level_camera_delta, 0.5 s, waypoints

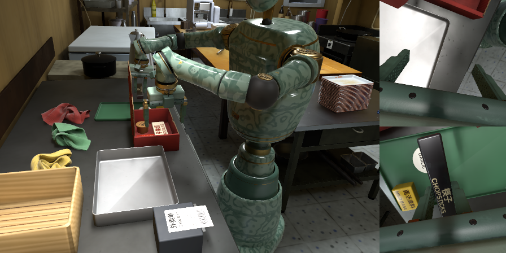R -221 514 1362, -9 100 -1, -98 -9 -17, 30. L -66 444 894, -4 99 14, 95 0 32, 110. Base. Camera 637, 2 46 89, 100 -4 0

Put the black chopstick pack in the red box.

R594501321501493492495 L500500499 B500500500
